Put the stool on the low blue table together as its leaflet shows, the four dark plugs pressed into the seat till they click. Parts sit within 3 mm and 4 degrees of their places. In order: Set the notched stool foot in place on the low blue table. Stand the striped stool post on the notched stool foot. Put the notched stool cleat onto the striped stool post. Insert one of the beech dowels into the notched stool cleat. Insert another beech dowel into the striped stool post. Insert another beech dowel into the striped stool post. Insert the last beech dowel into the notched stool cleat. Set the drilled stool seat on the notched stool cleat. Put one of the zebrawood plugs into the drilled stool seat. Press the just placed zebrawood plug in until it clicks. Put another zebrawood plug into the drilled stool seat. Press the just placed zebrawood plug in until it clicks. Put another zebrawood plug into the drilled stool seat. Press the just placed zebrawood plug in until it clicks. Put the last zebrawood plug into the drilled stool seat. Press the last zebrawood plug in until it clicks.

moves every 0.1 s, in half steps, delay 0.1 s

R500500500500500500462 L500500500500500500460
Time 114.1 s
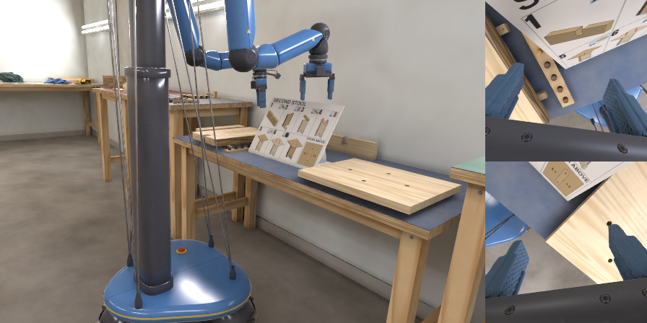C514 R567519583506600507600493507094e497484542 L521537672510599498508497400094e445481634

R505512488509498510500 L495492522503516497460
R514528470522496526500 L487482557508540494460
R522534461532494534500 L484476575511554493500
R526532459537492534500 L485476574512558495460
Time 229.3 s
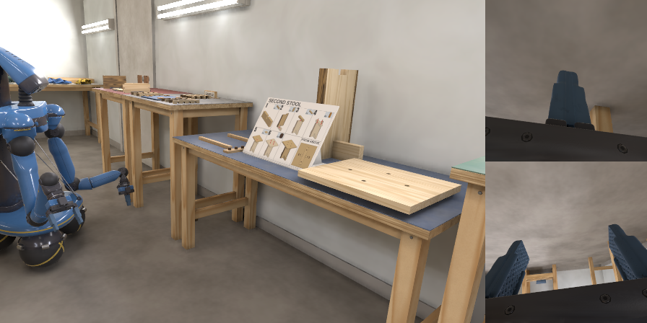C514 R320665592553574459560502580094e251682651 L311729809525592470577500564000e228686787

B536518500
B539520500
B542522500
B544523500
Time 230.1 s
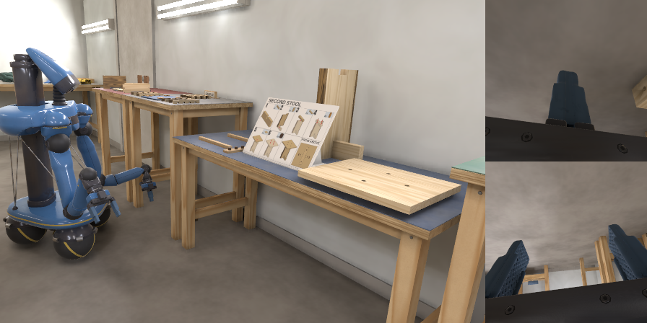C514 R355665617553574459560502580094e286682676 L346729834525592470577500564000e263686812

B545523501
B543522501
B540521500
B538519500
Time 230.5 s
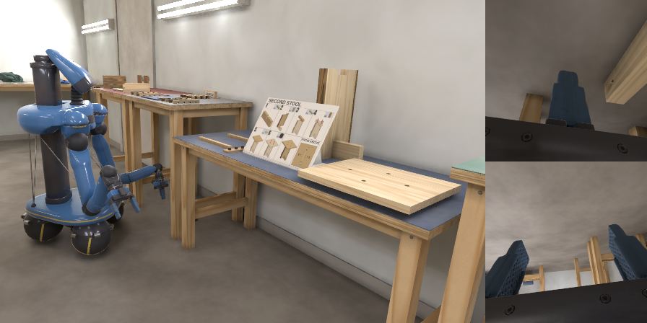C514 R373665630553574459560502580094e304682688 L364729847525592470577500564000e281686825

B534517500
B529514500
B524512500
B519510500
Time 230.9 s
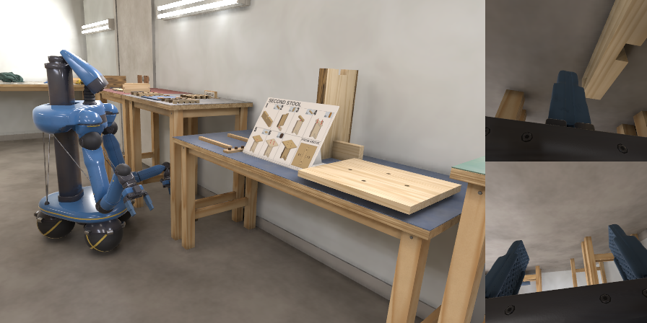C514 R386665638553574459560502580094e316682697 L376729856525592470577500564000e293686833

B513507500
B508504500
hold
hold
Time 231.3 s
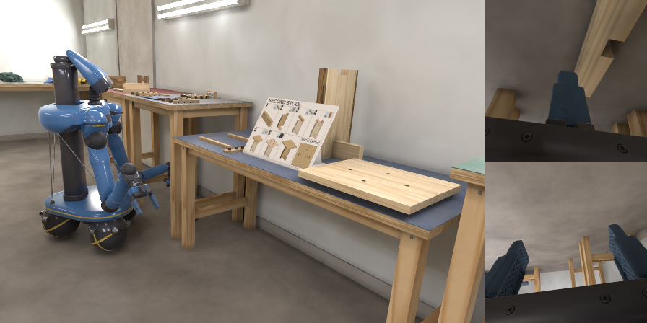C514 R389665641552574459560502580094e320682700 L380729858525592470577500564000e297686836

hold
hold
L509528496
L519556493
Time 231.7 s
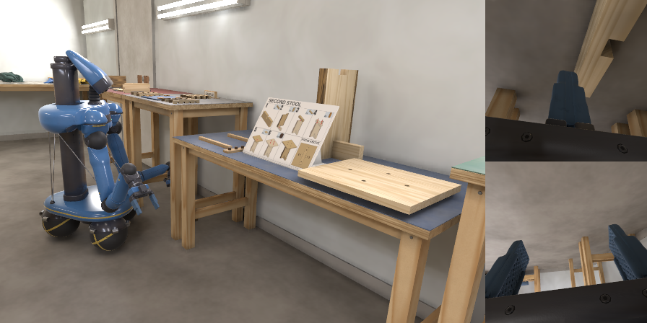C514 R389665641553574459560502580094e319682699 L380732858525592470577500564000e297686836

L523564492
L523560494
L519558493
L514556496501498498500
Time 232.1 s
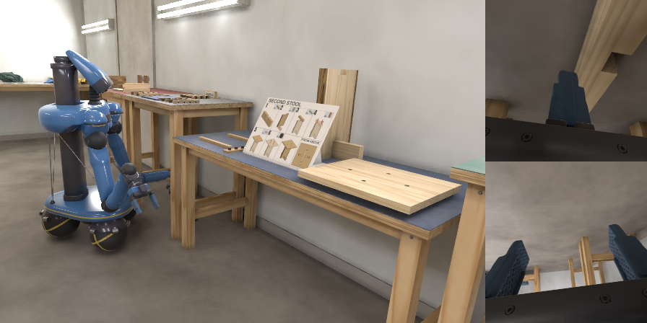C514 R389665641553574459560502580094e319682699 L385746856524592470577500564000e300685837

L510548501
L509536505
L510520509
L513504512
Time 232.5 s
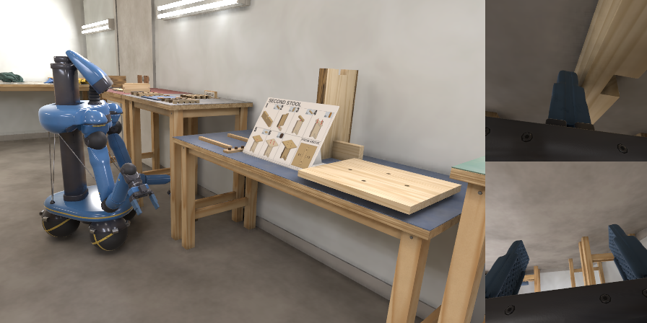C514 R389665641553574459560502580094e319682699 L387754857525592470577500564000e303684838

L515490513
L515486513
L517484513
L517484513500500500500
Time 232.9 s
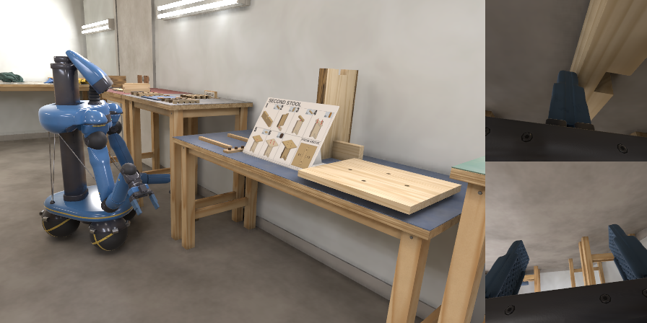C514 R389665641553574459560502580094e319682699 L391752860525592470577500564000e307683840

L515486513
L516488515
L516490515
L517494513
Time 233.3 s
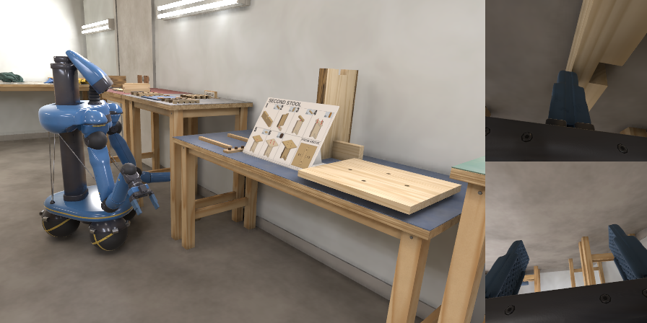C514 R389665641553574459560502580094e319682699 L394749863525592470577500564000e311681843

L517496513
L517494513
L512484510
L505476510500500500540
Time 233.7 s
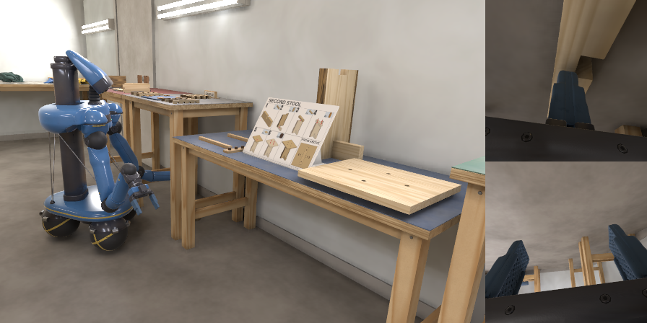C514 R389665641553574459560502580094e319682699 L398748866525592470577500564000e314679845

L500476521500500500540
L496484536500500500540
L494494548500500500540
L492500556500500500540
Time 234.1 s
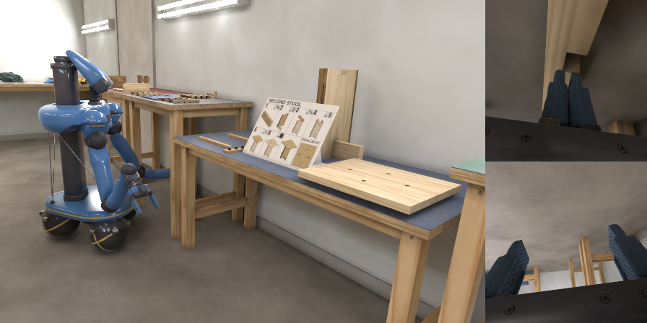C514 R389665641553574459560502580094e319682699 L397744873525592470577500564020e316678848

L492500558500500500540
L491500554500500500540
L496500534502500501534
L499500512
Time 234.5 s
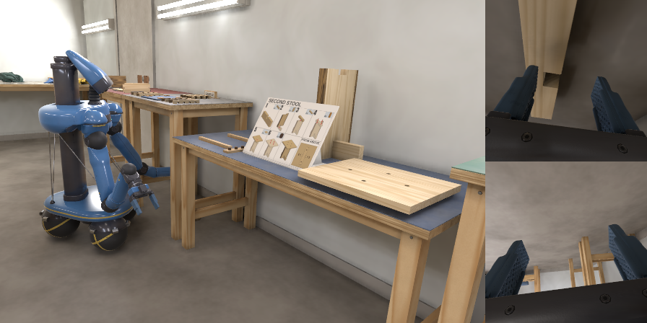C514 R389665641553574459560502580094e319682699 L396744883525592470577500564071e318675854

hold
hold
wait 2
L501498498
hold
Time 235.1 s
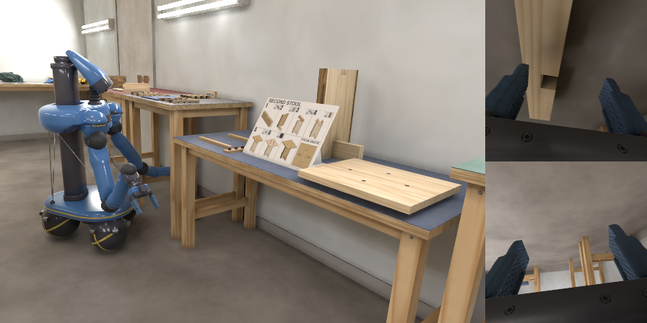C514 R389665641553574459560502580094e319682699 L396744884525592470577500564083e318675854

hold
hold
L499504481509500507468
L498506464518498516500
L497506460522498519500
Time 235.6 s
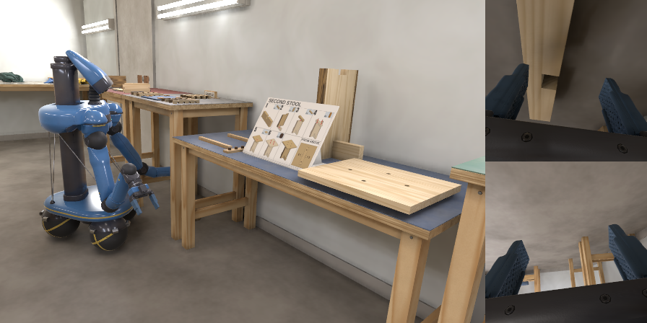C514 R389665641553574459560502580094e319682699 L395745881521594475577500564083e318676850

L497508460522500517500
L498508462520500516500
L498508464518500516500
L497508466516500515500
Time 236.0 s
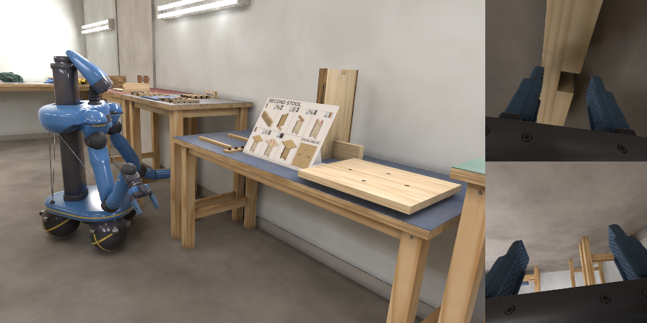C514 R389665641553574459560502580094e319682699 L395746872508599491576499565051e318678843

L499508468517500513500
L499504481510500507500
L500500494503500503500
hold
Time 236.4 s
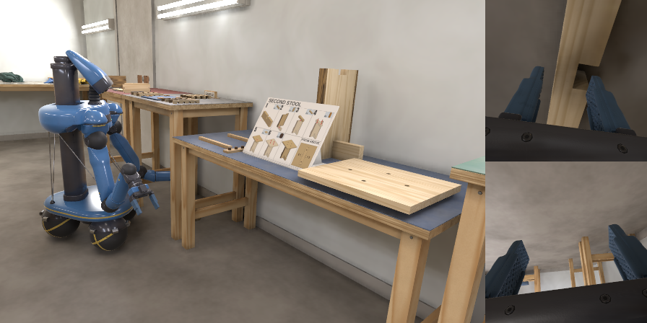C514 R389665641553574459560502580094e319682699 L394748867501600501576499565051e320678840

hold
L500512500
L500526500498500501500
L500532500
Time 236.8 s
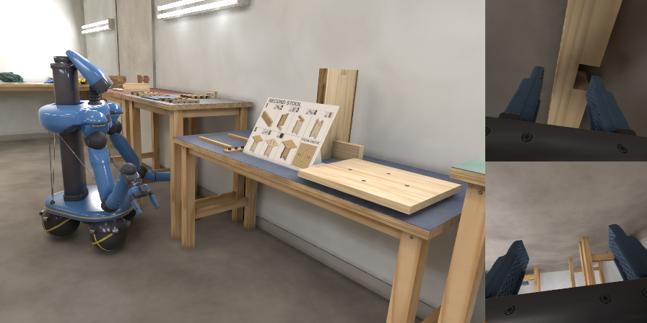C514 R389665641553574459560502580094e319682699 L395750867500600500576500565051e321677841

L500530500
L500530500
L500528500
L500516500
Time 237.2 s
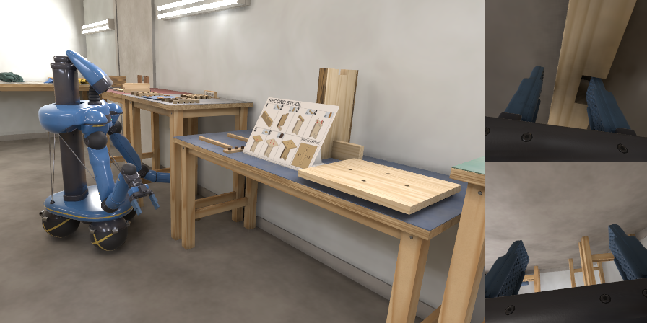C514 R389665641553574459560502580094e319682699 L395757867499600499576501565051e323676841

hold
hold
L500500500500500500460
L500500500500500500460
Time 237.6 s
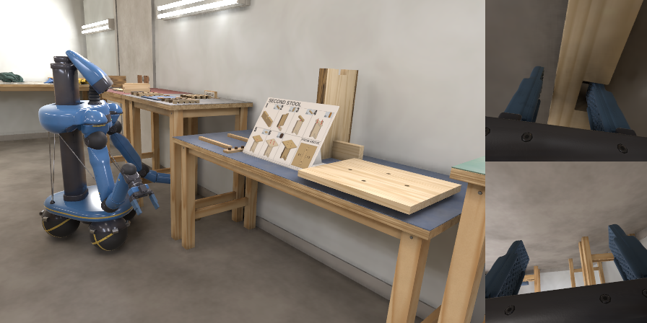C514 R389665641553574459560502580094e319682699 L395758867500600500576501565051e323676841

L500500500500500500460
L500500500500500500460
L500498500500500500471
hold
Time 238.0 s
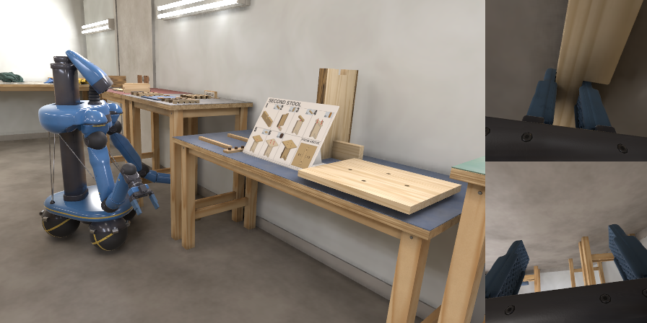C514 R389665641553574459560502580094e319682699 L395758867500600500576500565025e323676841

L498498499500500500500
L498490499
L500478500
L504456501
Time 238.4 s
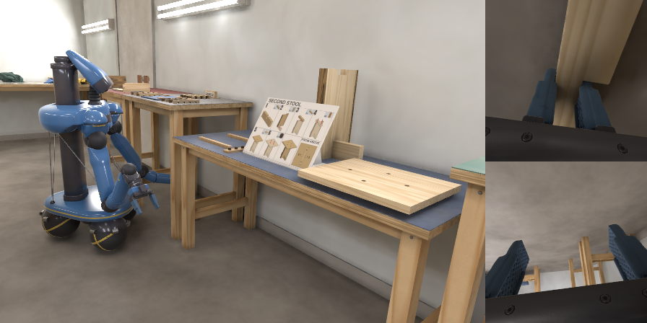C514 R389665641553574459560502580094e320682699 L394757867499600500576501565025e322676841

L504440501
L501428504502500494500
L500422506501500490500
L498416508503500484500
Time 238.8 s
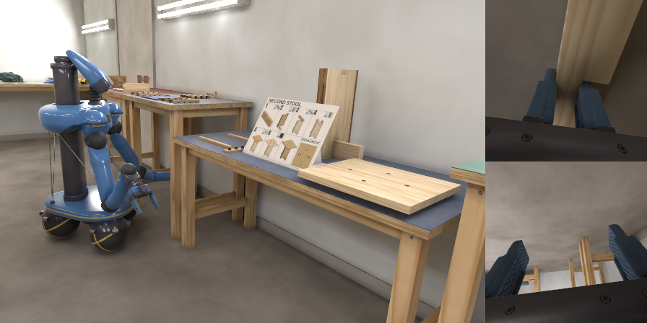C514 R389665641553574459560502580094e320682699 L394742868504600500576497565025e317679840

L495412511504500478500
L492410512505502474500
L491408510508502473500
L491408508510502474500
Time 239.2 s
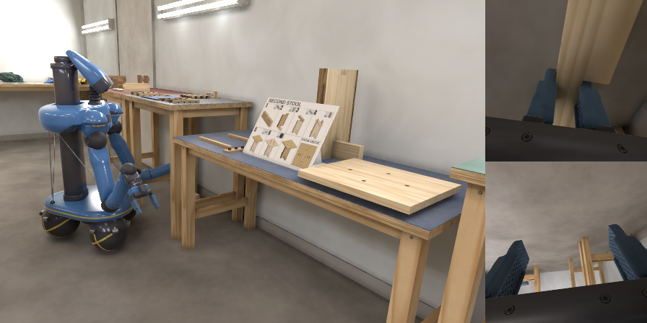C514 R389665641553574459560502580094e319682699 L393723870522597504575481563025e308683837

L493408510512504474500
L493408510513502477500
L491408510514500479500
L489408509516498480500
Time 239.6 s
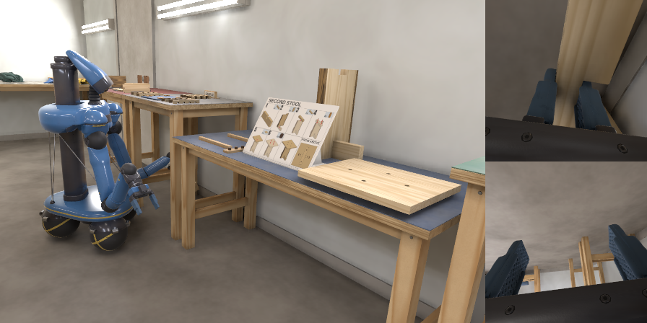C514 R389665641553574459560502580094e319682699 L391703872539591513571462559025e302685836

L487416509515498484500
L492448506509498490500
L499480502
hold
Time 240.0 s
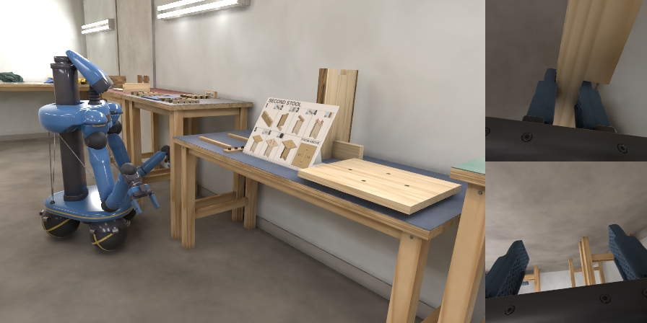C514 R389665641553574459560502580094e319682699 L389692873545587519567453558025e301685835

hold
hold
B496498500
B488493500
L498492499 B478488500
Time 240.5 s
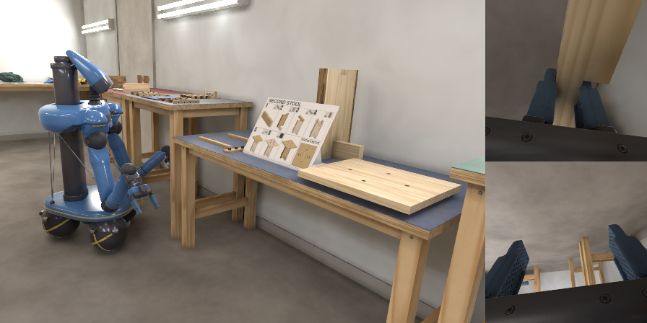C514 R388665640552574458560502580094e317682698 L388693872545587519567453558025e299685834

L498490499501500496500 B470484500
L498492499 B464480500
B458477500
B452474500
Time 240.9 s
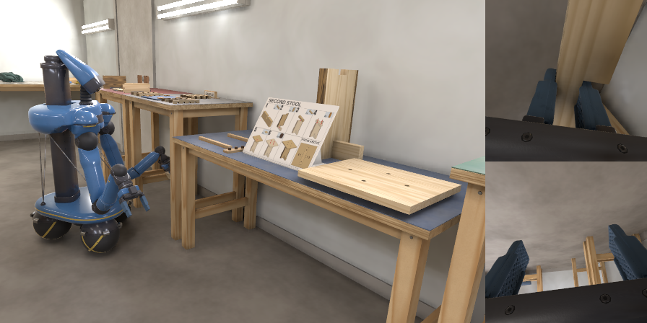C514 R375665630552574458560502580094e303682687 L375692862546587519566452558025e284685823

L498494499 B447471500
B444469500
B443468500
B442468500
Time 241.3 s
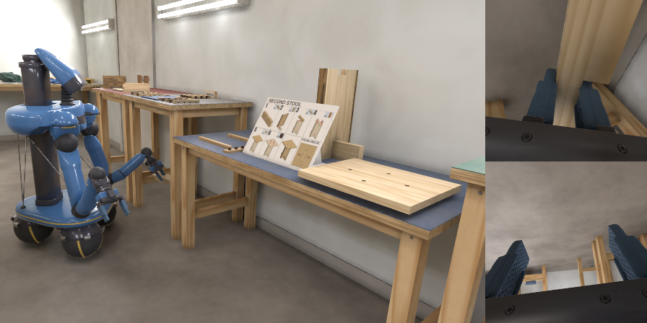C514 R353665614553574459560502580094e281682670 L353692846546587519566452558025e262685805

B442469500
B444470501
B447471501
B452473500
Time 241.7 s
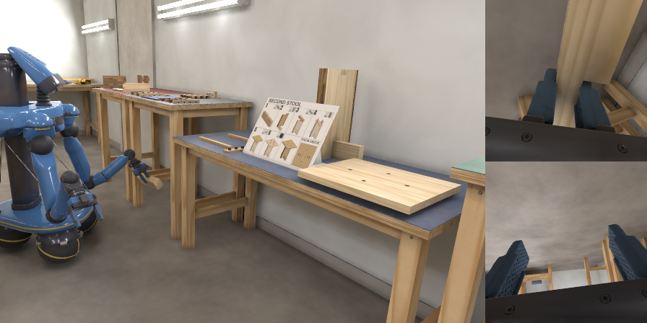C514 R331665597553574459560502580094e258682653 L330692829546587519566452558025e239685788

B458477500
B464480500
B471484500
B478488500
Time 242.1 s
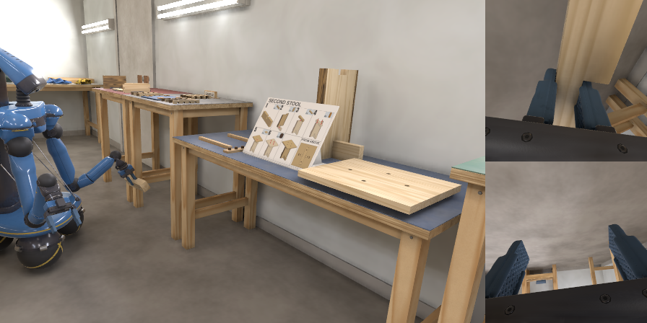C514 R314665584553574459560502580094e243682641 L313692816546587519566452558025e224685777

B487493500
hold
hold
hold
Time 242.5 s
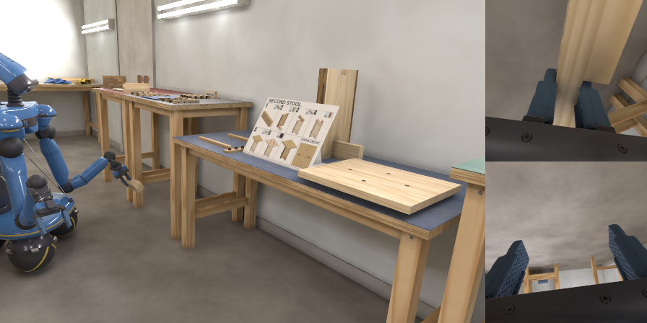C514 R310665581553574459560502580094e240682639 L309692813546587519566452558025e221685775

hold
hold
hold
hold
R500496500 L498492499
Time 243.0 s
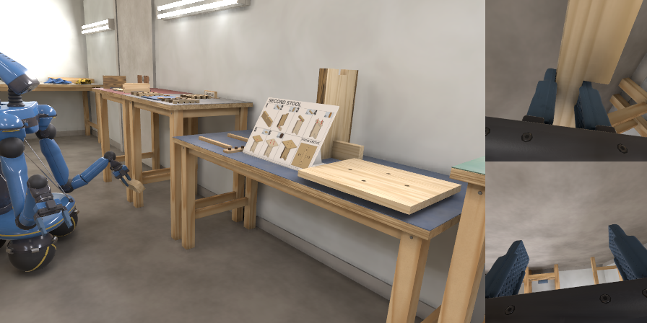C514 R310665581553574459560502580094e240682639 L309692813546587519566452558025e221685775

R500490500e500490500 L498484499e502490501
R500482500e498482501 L500476500e502480501
R498476499e498474501 L500472500e500474500
R498472499e498470501 L500468500e500470500
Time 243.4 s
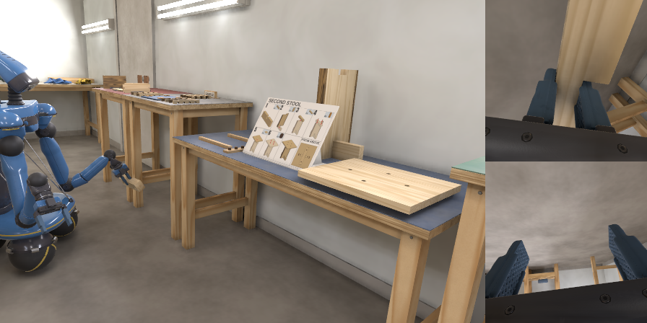C514 R310661581553574459560502580094e240679639 L309689813546587519566452558025e221681775

R500466500e500464500 L500460500e500464500
R500458500e501460498 L498454499e502460501
R500452500e503458497 L498450499e504458501
R498448499e506456493 L500444500e508458502
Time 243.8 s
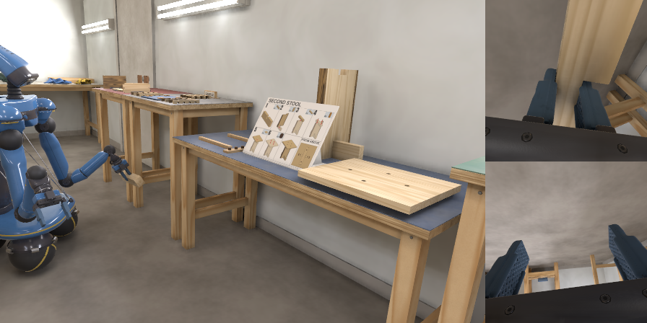C514 R310652581553574459560502580094e241670639 L309680813545587519566452558025e222673775

R498456499e503458497 L500448500e504460501
R500460500e500460500 L498454499e502460501
R500460500e500460500 L498458499e500460500
R500460500e500460500 L500456500e500460500
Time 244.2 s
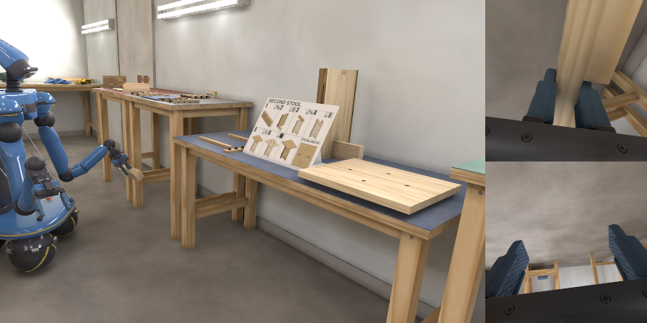C514 R310643581553574459560502580094e241661638 L309670813546587519566452558025e222664775

R498460499e500460500 L500456500e502460501
R498462499e498462501 L498456499e500460500
R500462500e500460500 L498456499e500460500
R500462500e500460500 L498456499e500460500
